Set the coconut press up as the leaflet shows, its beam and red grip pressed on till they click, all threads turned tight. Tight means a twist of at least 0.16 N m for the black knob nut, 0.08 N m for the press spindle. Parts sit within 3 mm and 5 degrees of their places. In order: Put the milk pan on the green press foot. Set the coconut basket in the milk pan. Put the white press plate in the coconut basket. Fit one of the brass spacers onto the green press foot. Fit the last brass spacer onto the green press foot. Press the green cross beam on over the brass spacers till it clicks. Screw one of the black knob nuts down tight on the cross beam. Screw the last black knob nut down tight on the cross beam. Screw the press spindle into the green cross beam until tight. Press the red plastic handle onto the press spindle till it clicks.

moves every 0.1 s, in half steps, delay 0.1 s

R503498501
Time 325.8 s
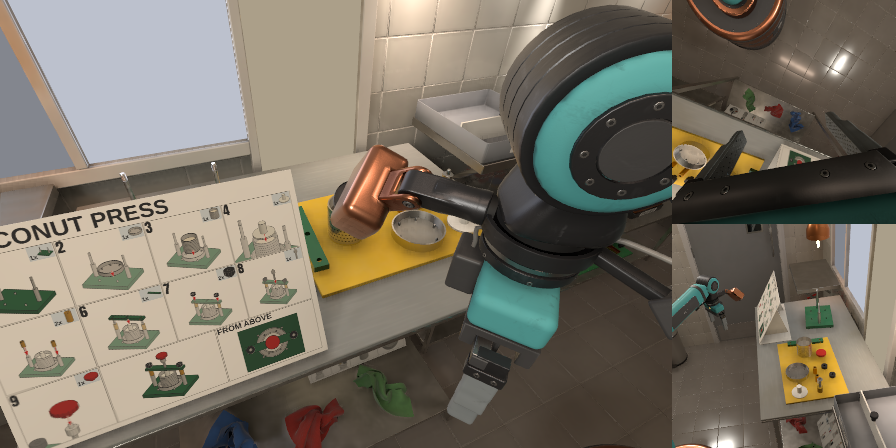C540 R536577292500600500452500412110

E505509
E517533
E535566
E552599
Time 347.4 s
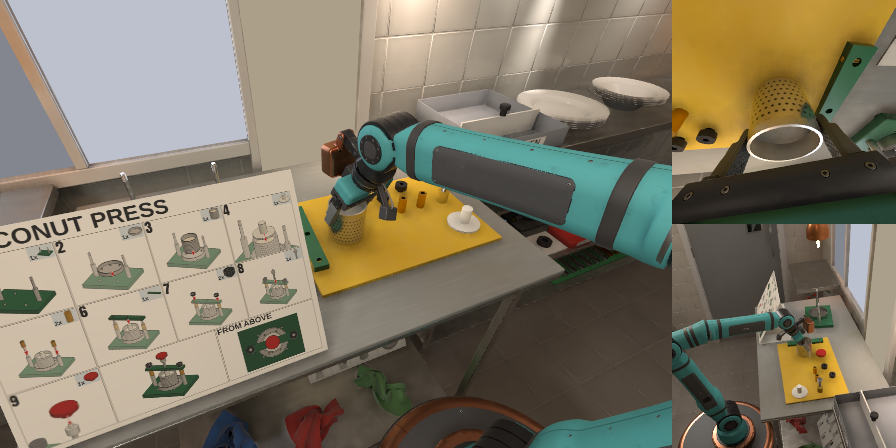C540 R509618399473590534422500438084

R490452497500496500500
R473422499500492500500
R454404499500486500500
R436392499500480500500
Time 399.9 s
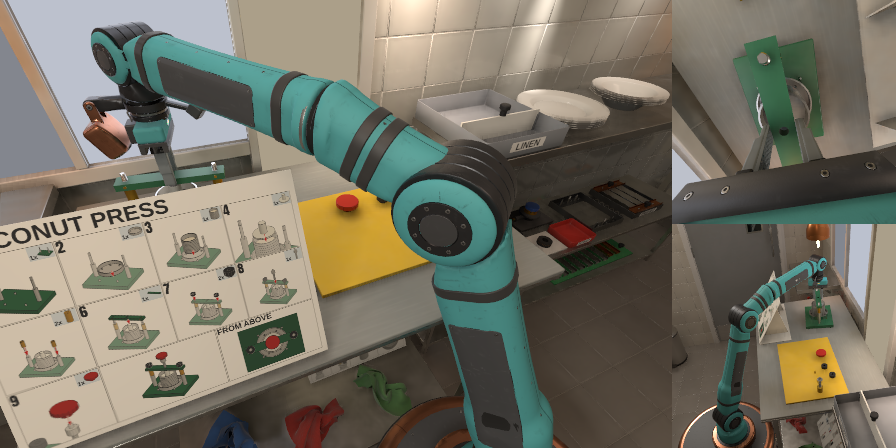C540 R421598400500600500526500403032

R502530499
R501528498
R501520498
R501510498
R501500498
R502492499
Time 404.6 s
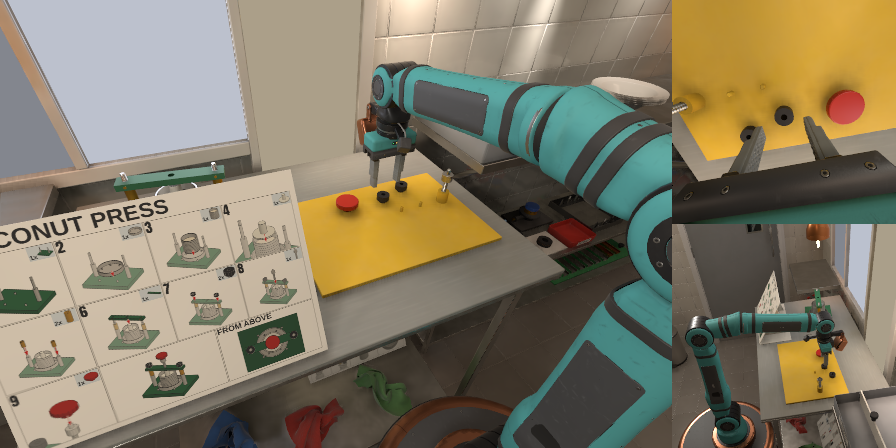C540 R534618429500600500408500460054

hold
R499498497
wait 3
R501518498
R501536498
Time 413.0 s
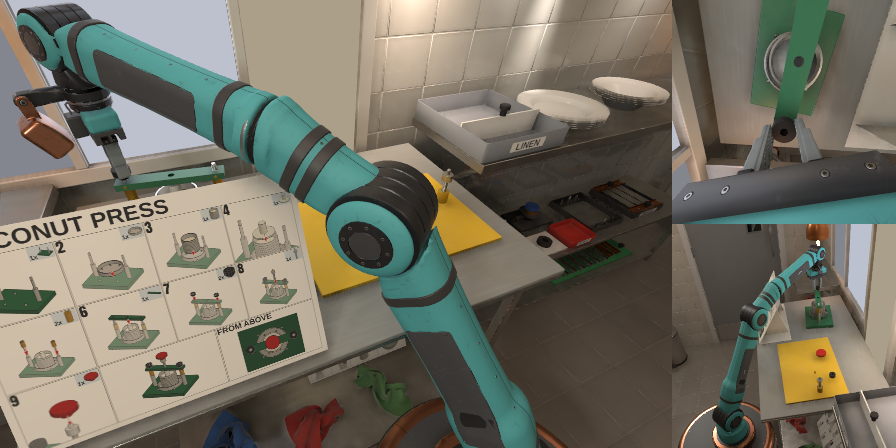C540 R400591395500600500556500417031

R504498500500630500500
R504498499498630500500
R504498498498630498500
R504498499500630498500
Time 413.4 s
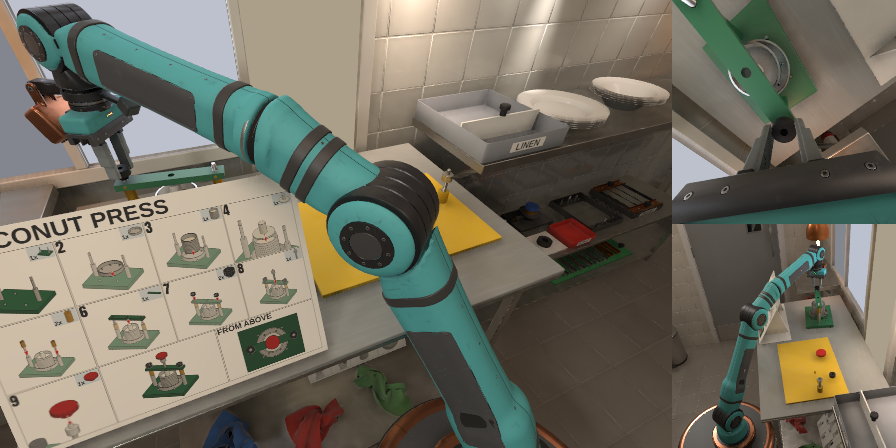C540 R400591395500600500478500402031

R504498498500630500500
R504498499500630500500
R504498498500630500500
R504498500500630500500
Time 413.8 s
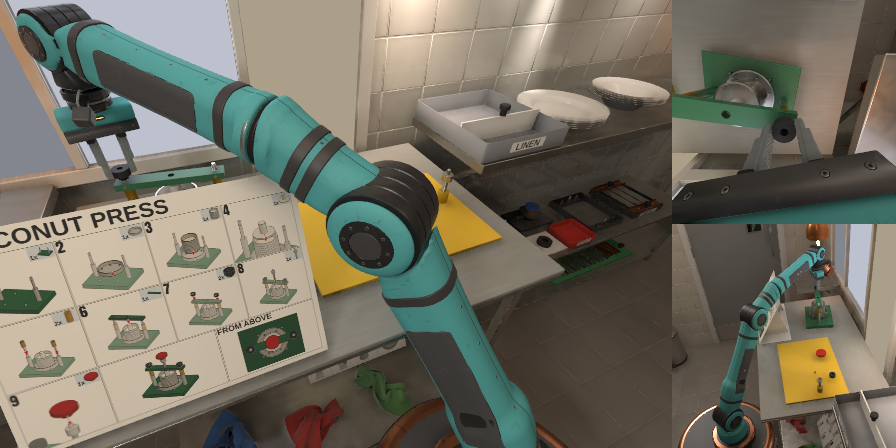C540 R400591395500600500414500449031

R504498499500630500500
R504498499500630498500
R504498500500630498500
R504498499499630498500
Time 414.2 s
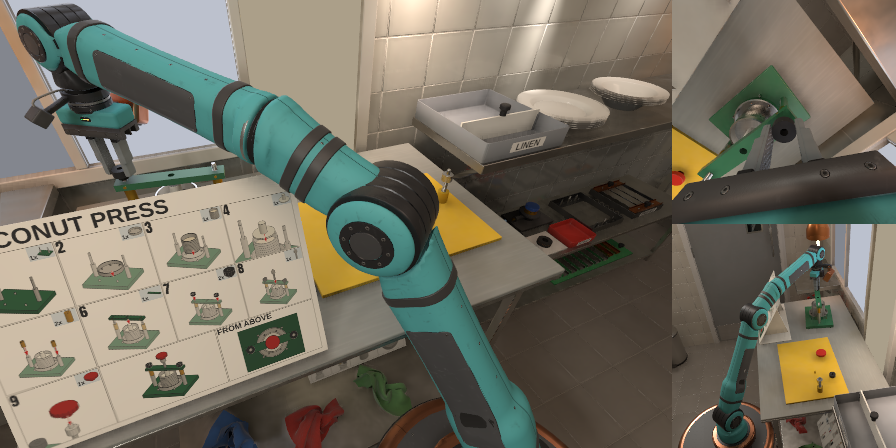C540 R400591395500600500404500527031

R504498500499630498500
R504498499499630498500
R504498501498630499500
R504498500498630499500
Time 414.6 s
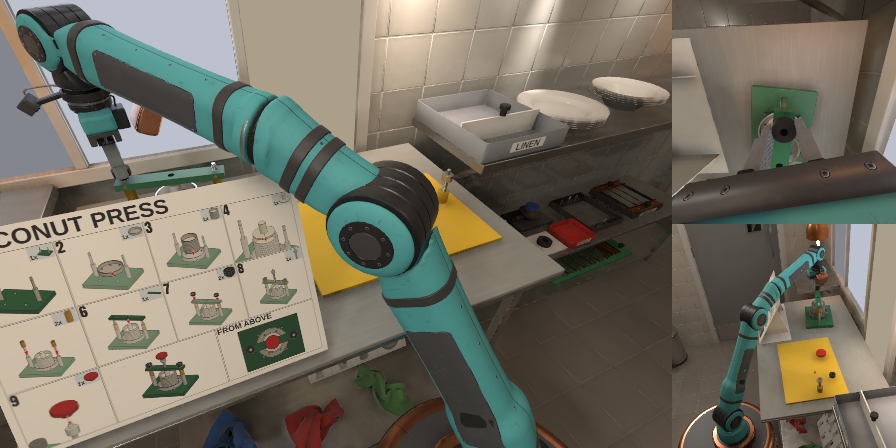C540 R400591395500600500454500589031

R504498499498602499500
R504498498498558500500
hold
R504498499
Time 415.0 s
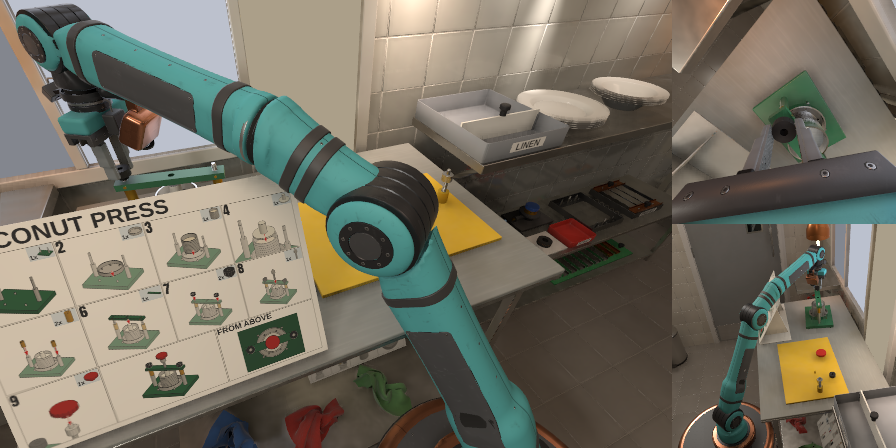C540 R400591395500600500516500599031

hold
R504496499500500500500
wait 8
R504498499498488500510
R504498499498472500500
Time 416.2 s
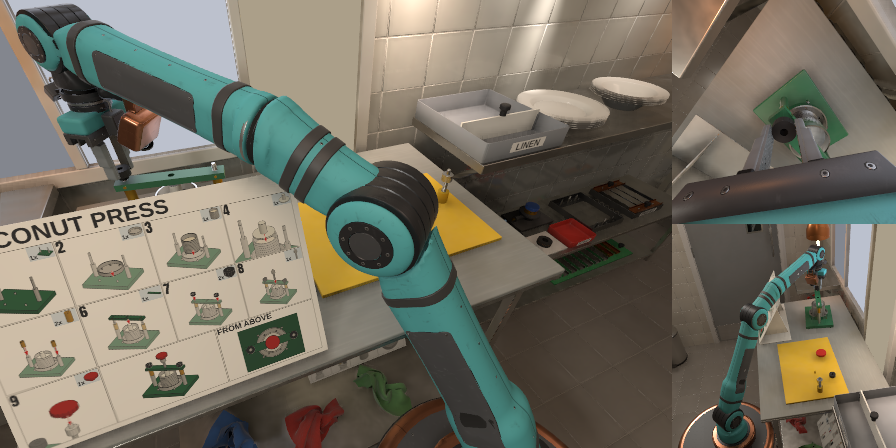C540 R400591395500600500518500598031

R504498499500434500500
R504496498500400500500
R504496498500378500500
R504496499500372500500
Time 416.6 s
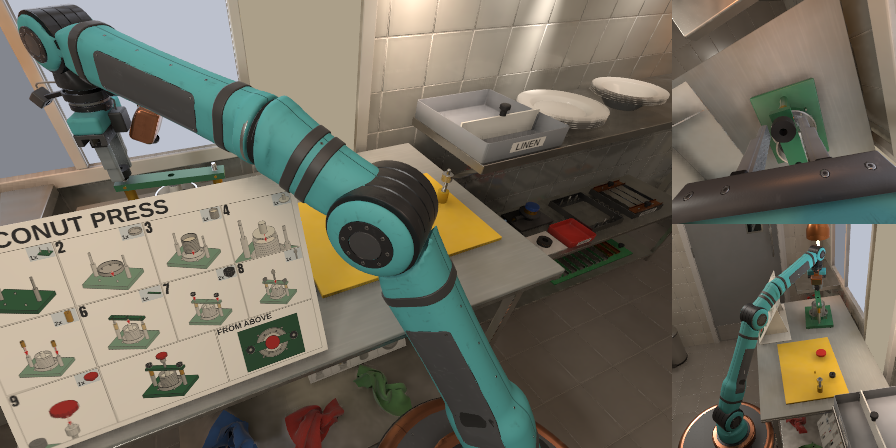C540 R400591395500600499474501596041

R503496499502370501500
R504496498501370503500
R503496497500370503500
R504496499500370500500
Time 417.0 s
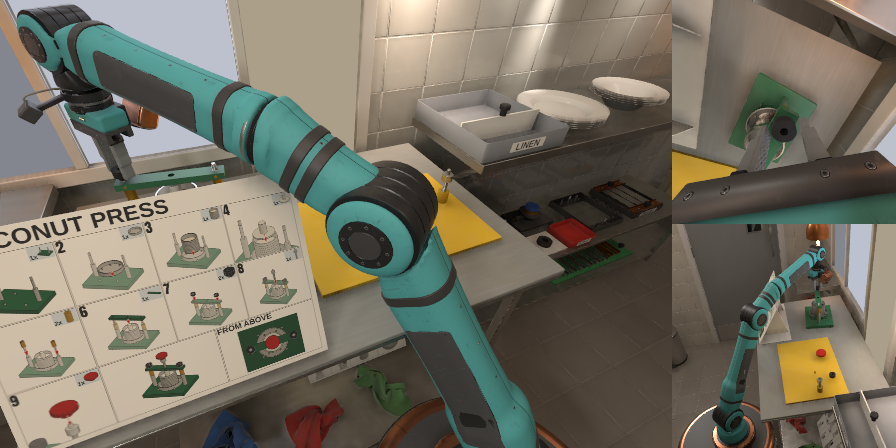C540 R400591395500600499412500547041

R502498499500370500500
R502498500500370502500
R502496498500370502500
R504496499500370502500
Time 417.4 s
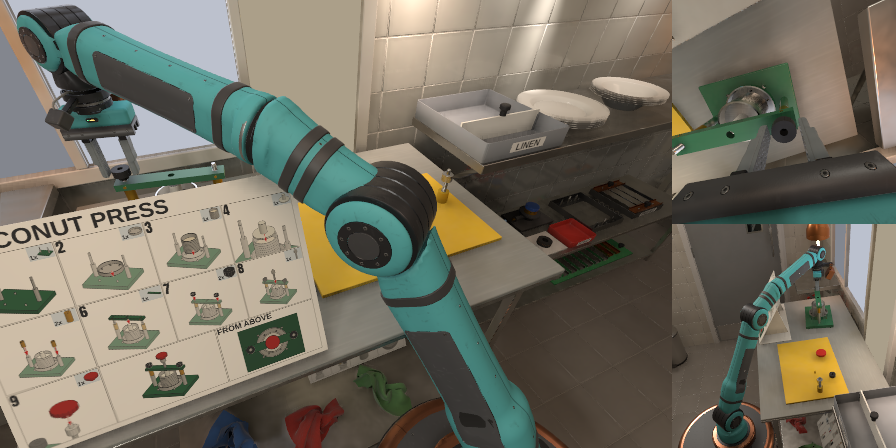C540 R400592395500600499406500467041

R504496497500370500500
R503498500502370501500
R503496497500370503500
R503496498499370503500
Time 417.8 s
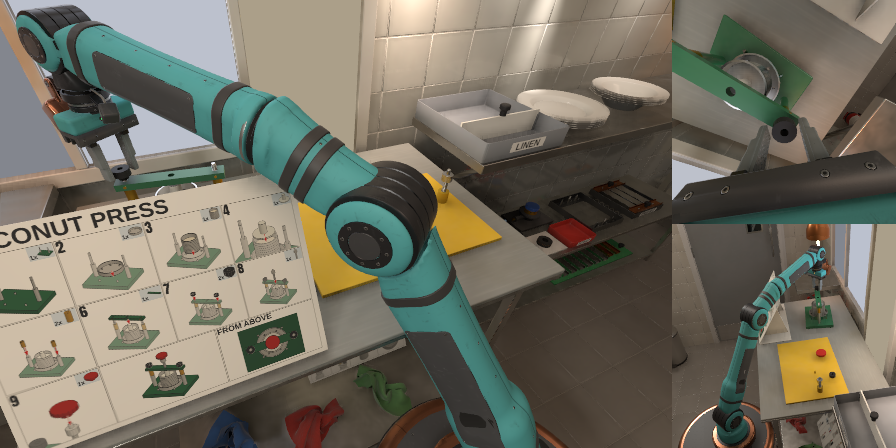C540 R400592395500600500460500408041

R504496499500370500500
R502498500500370500500
R502496498500370500500
R503496499499370502500
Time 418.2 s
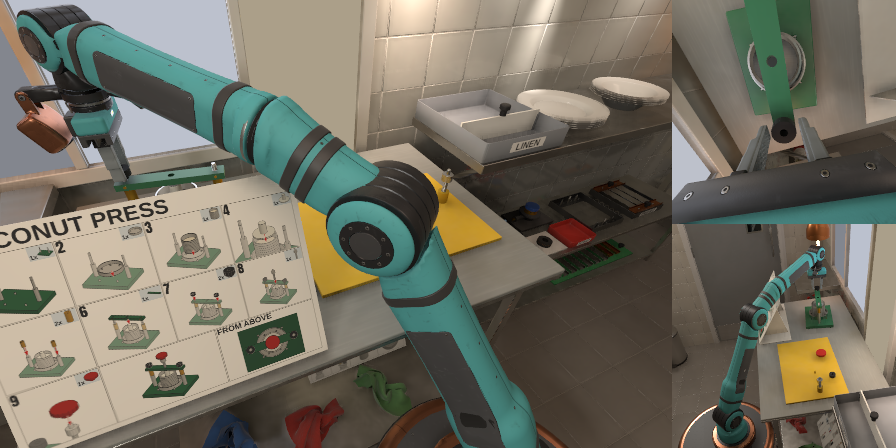C540 R400592395500600500540500408041

R503496499499370502500
R503496500500370500500
R503498500500370500500
R504498498500370500500
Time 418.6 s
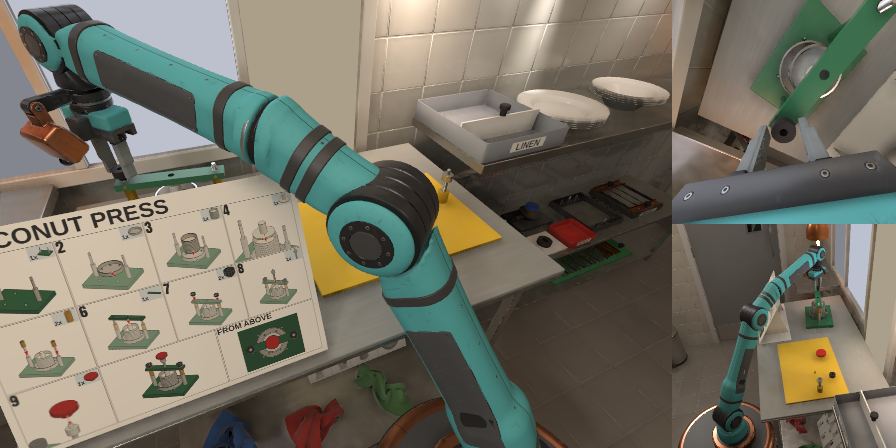C540 R400591395500600500594500467041

R504496499500370500500
R504496498500370500500
R502496498500370500483
R503496499500410500500
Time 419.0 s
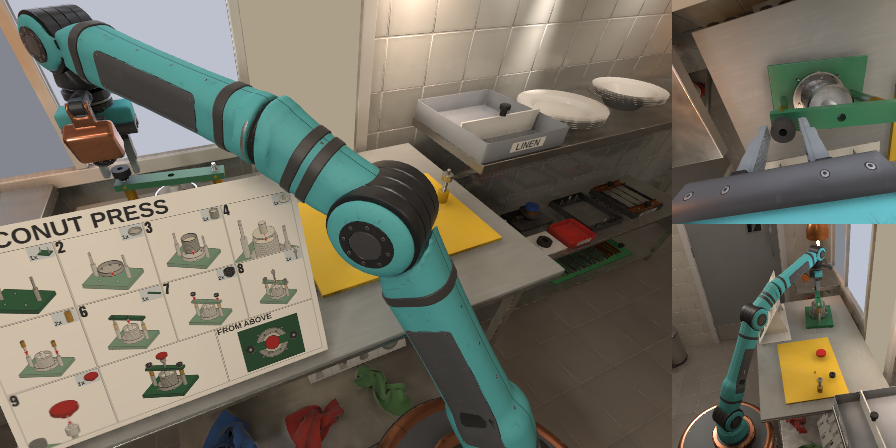C540 R400591395500600500588500547040

R503496499500468500500
R503496500500536500500
R504496498500586500500
R503496500500616500500
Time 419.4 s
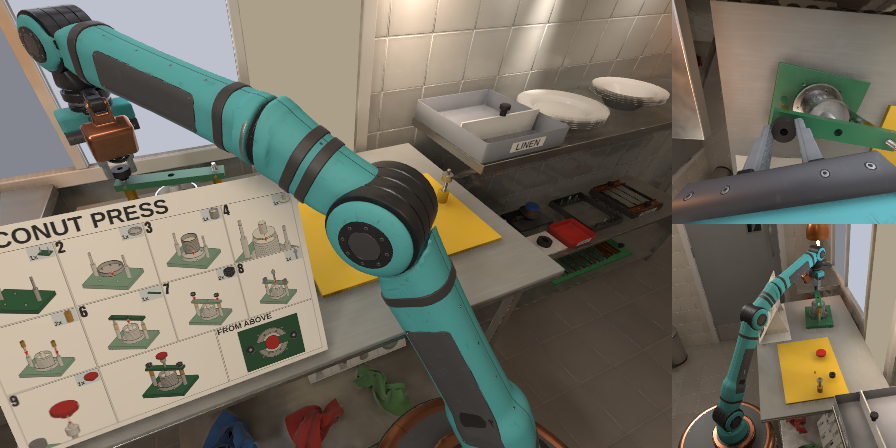C540 R400591395500600499581500558031

R504496500500630500504
R504496499500632500500
R504496501500632500500
R504496500500632498500
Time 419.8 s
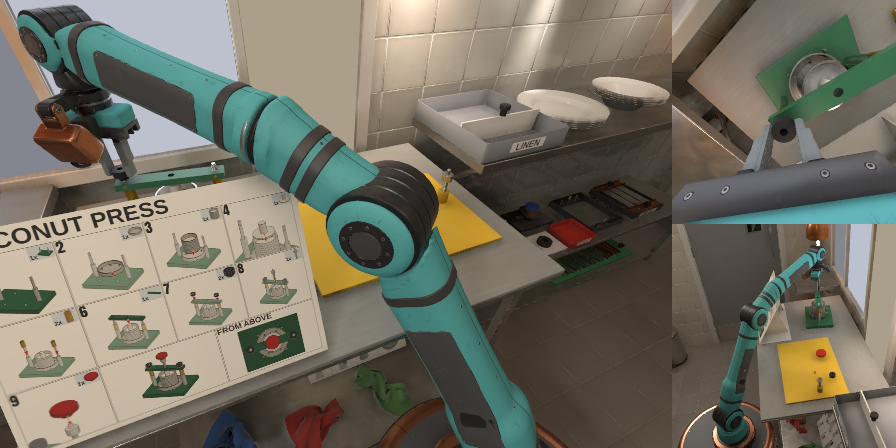C540 R400592395500600499599500483031

R504496499499632498500
R504496500499632498500
R504496499500632500500
R506496499500632500500
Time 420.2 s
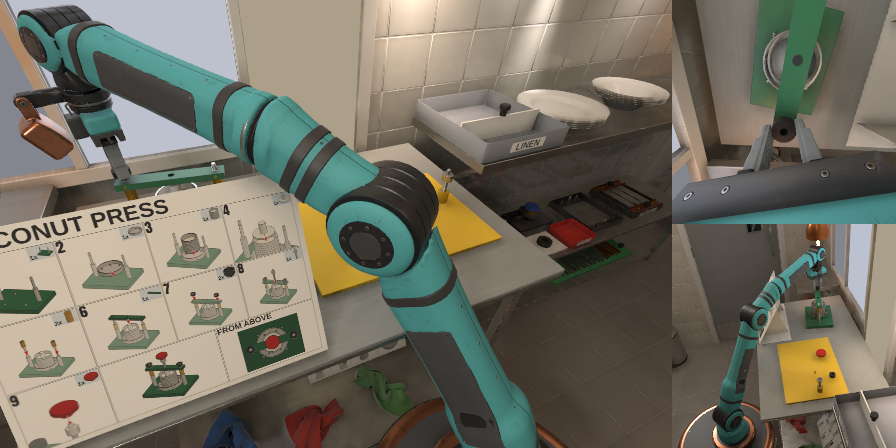C540 R400592395500600500555500416031

R504496500499632497500
R506496500499632498500
R506496498500632498500
R506496499500632500500
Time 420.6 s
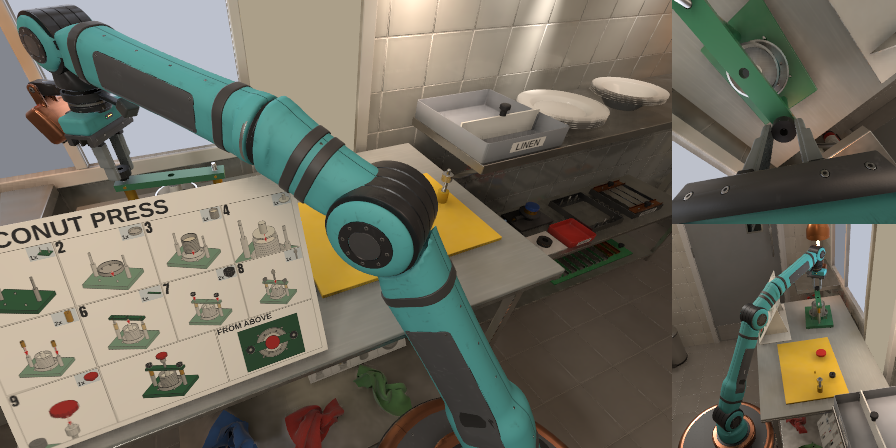C540 R400592395500600500476500403031

R506496498500632500500
R504496500499632498500
R504496499499632499500
R506496499500632500500
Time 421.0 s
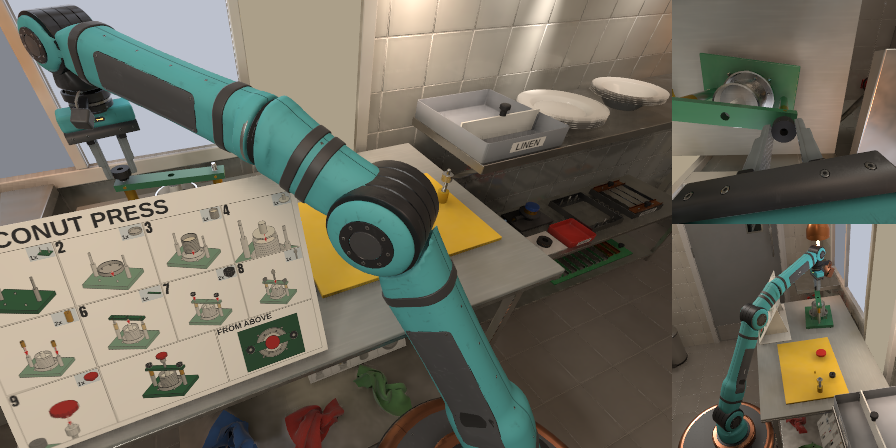C540 R400592395500600499412500452031

R505496498501632498500
R504496499500630498500
R504496498500630498500
R504496499500630498500
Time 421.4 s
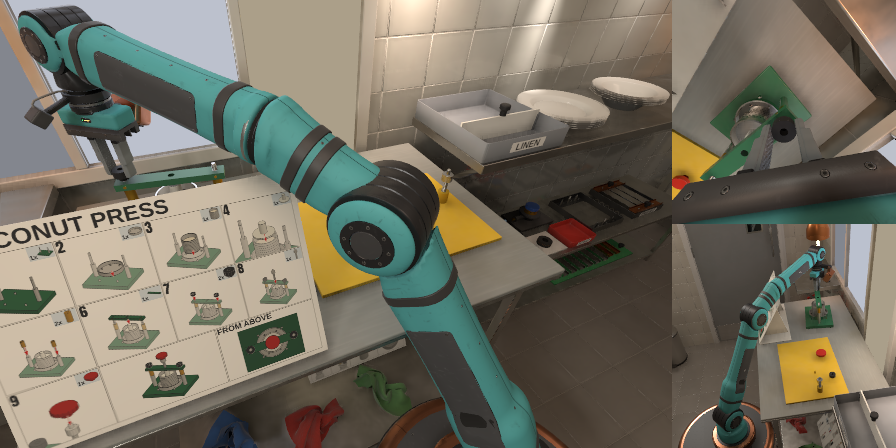C540 R400592395499600500405500532031

R504496498499630498500
R504496499499630498500
R504496498499630499500
R504496498498632499500
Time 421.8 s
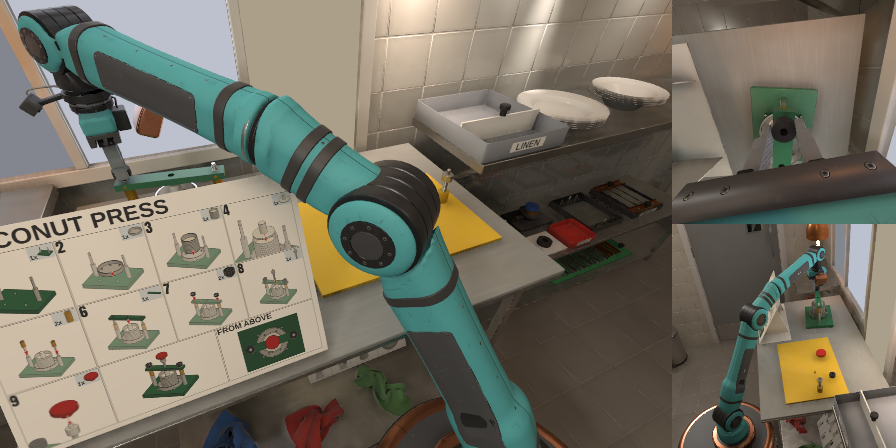C540 R400592395499600500459500591031

R504496499498610499500
R504496498498566500500
hold
R504496499498506498500
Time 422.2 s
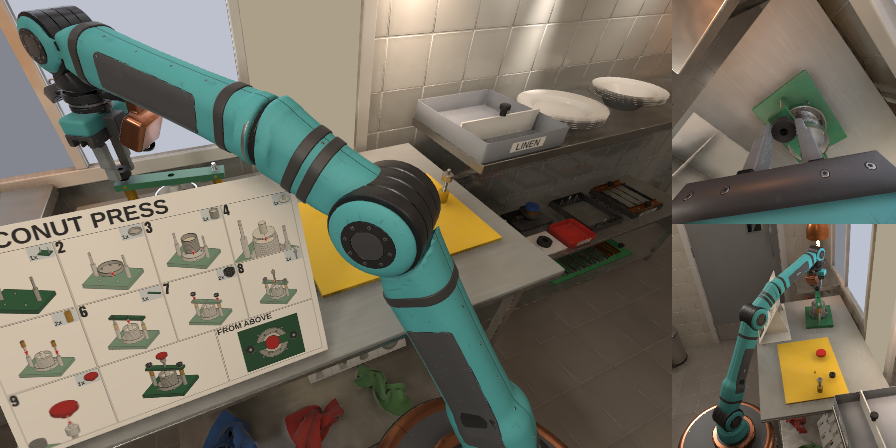C540 R400592395500600500517500599031

hold
hold
hold
R504496499500488500510
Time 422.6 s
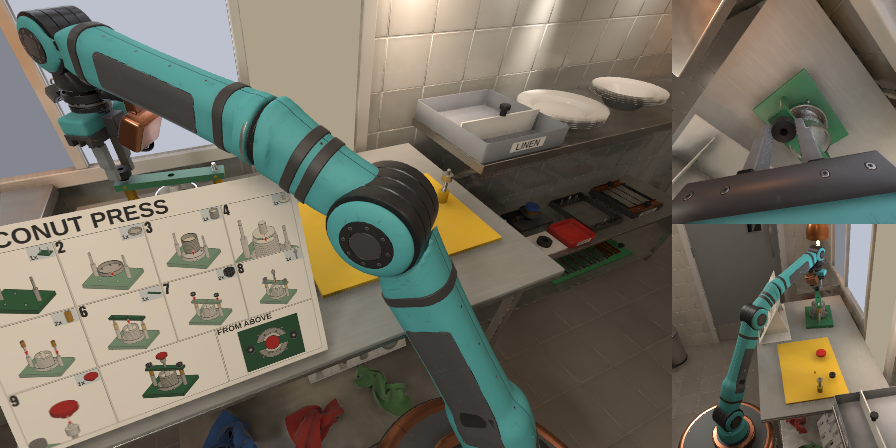C540 R400592395500600500518500598031

R504496499500470500509
R504496497498434500500
R502498498498400502500
R502498498500378502500
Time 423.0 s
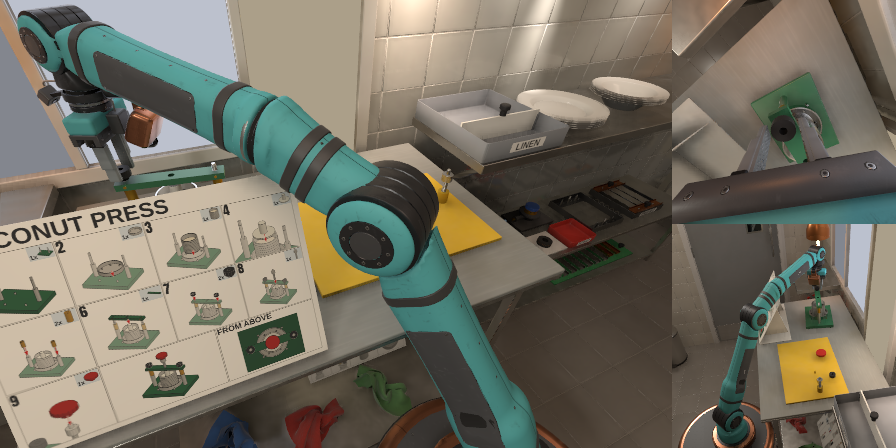C540 R400592395500600499492501600040

R502496498502372502500
R503496499502370501500
R503496499500370500500
R503498500500370500500
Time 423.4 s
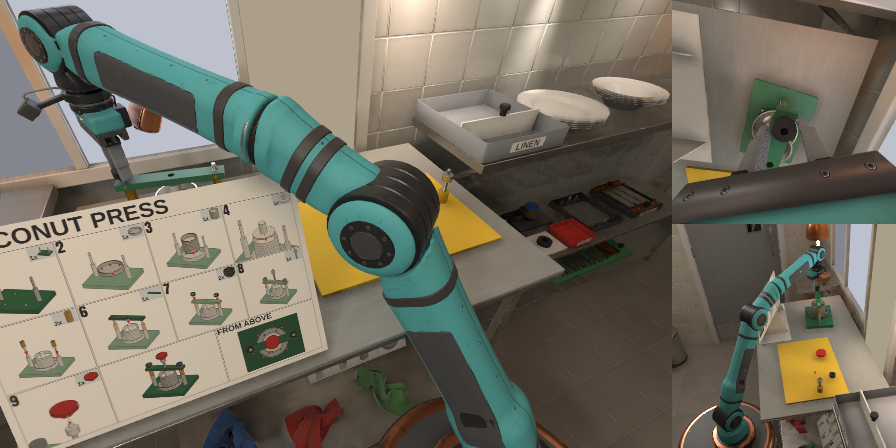C540 R400592395500600500423500563040

R503498498501370502500
R504496499501370502500
R504496497500370502500
R502496500500370500500
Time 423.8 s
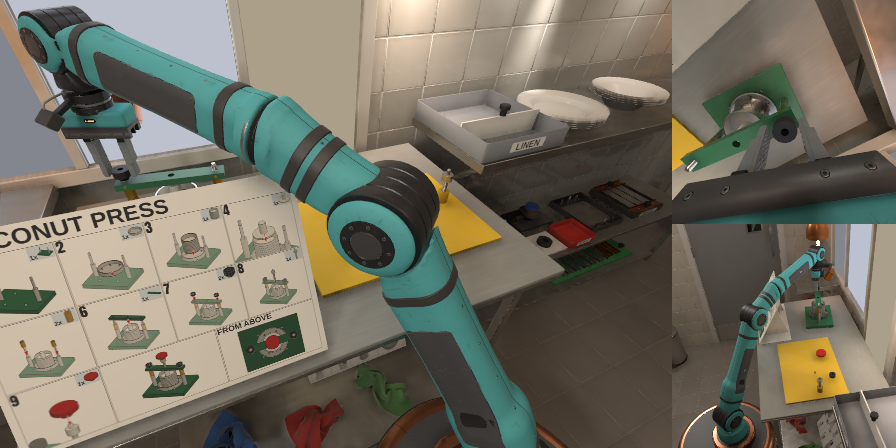C540 R400592395500600500401500487040

R502498499500370500500
R503496499499370502500
R504496498499370502500
R504496499500370503500
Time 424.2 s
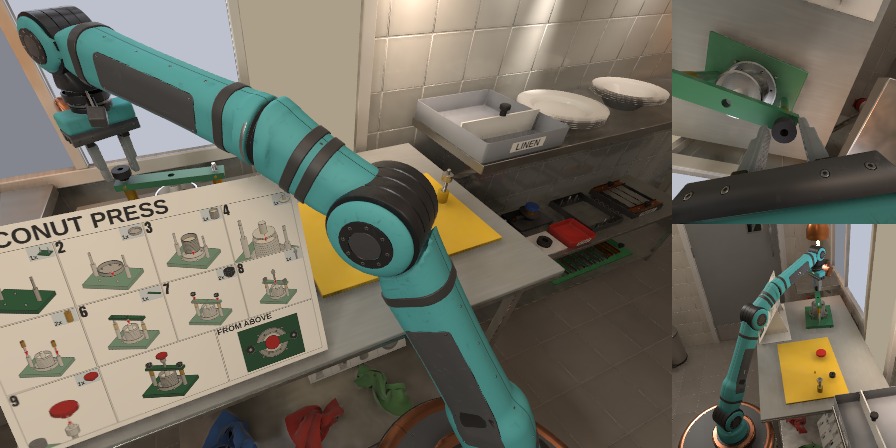C540 R400592395500600499442500418040

R502496499501370502500
R502496499501370502500
R502498500500370500500
R504498498500370500500
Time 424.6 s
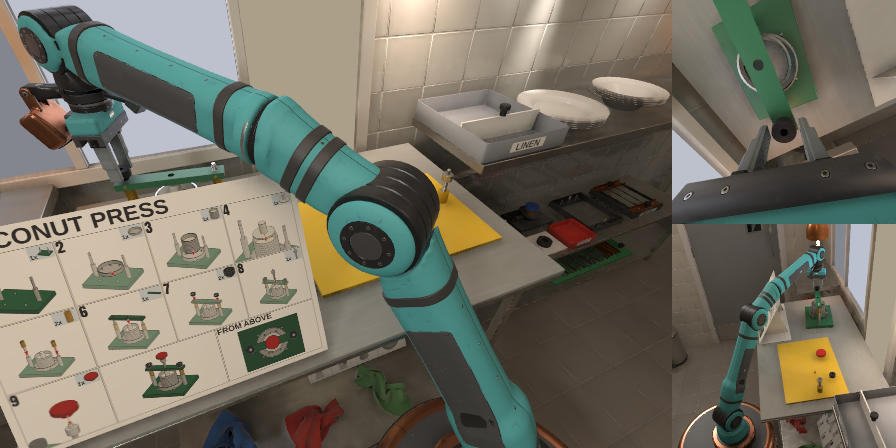C540 R400592395500600500521500402040

R504496499500370500500
R504496498500370500500
R503496500500370500500
R502498499500370500500
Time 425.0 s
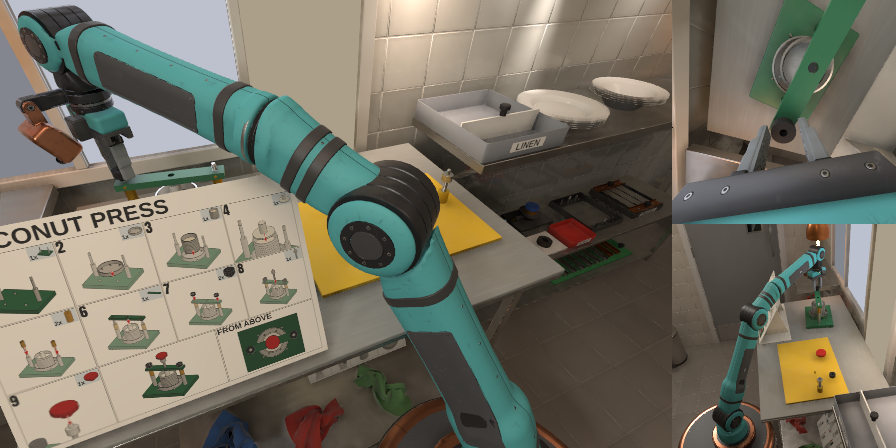C540 R400592395500600500586500449040

R502496499500370500500
R503496497500370500500
R504496498500370500500
R502496498500372500484
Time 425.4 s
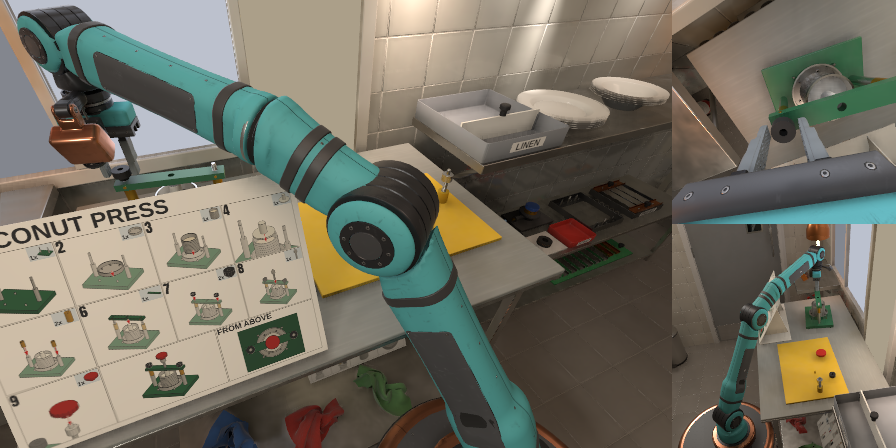C540 R400592395500600500596500528040

R503498499500410500500
R503498499500466500500
R503498500500534500500
R503498500500588500500
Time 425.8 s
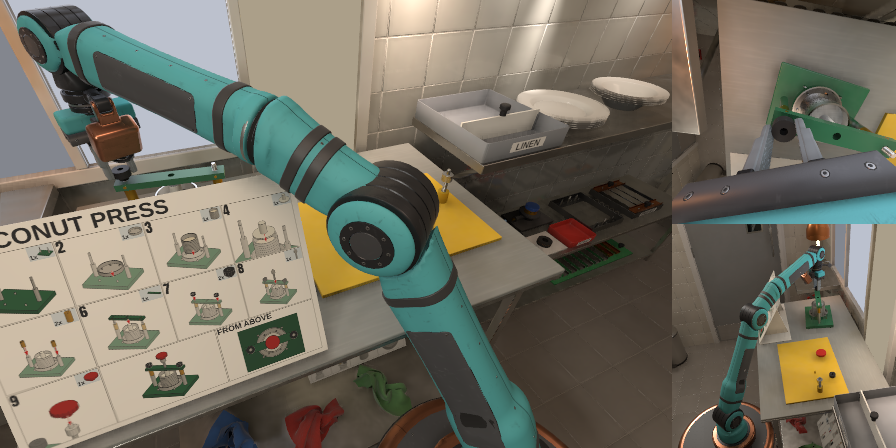C540 R400592395500600500574500568031

R503498500500618500500
R504498500500630500504
R504498499500632500500
R504498501500632500500
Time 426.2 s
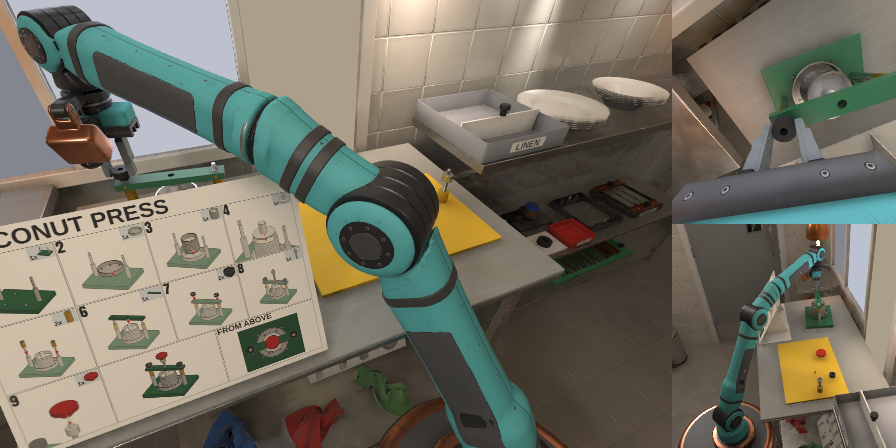C540 R400592395500600500600500504031

R504498500500632500500
R504498501500634500500
R504498500499634498500
R506498501499632498500
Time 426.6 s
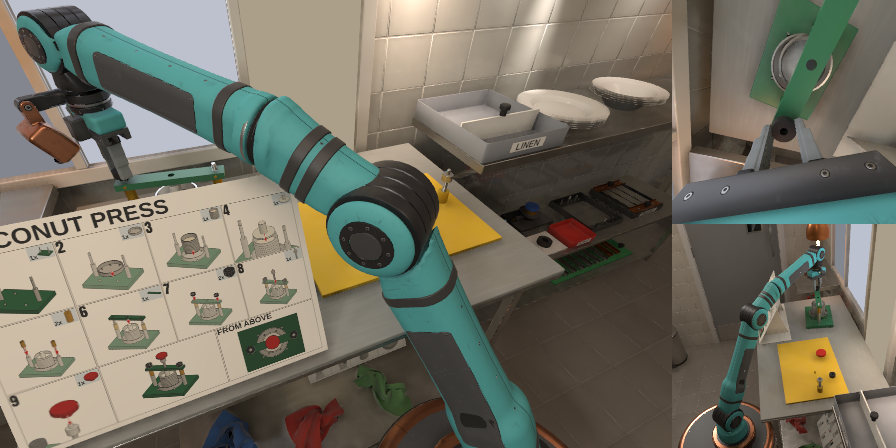C540 R400592395500600500571500429031

R506498499498632499500
R504498500500632500500
R506498500500632500500
R506498498500632500500
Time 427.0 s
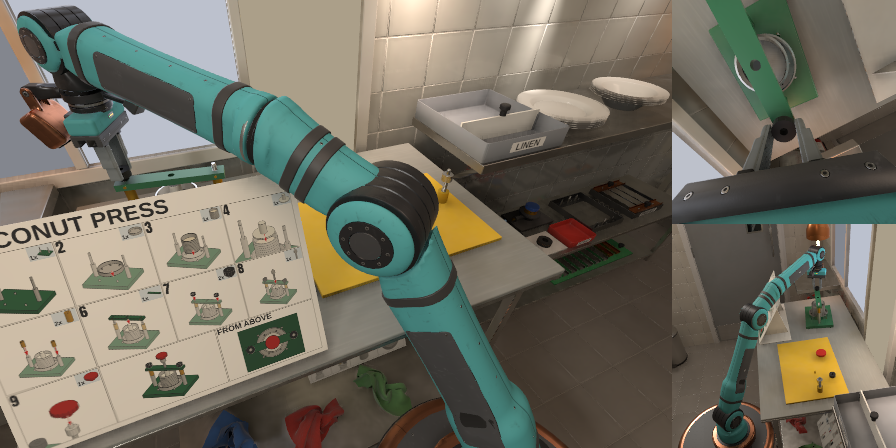C540 R400592395500600500496500400031

R506498499500632498500
R506498498499634498500
R506498499499634498500
R504498499499632499500
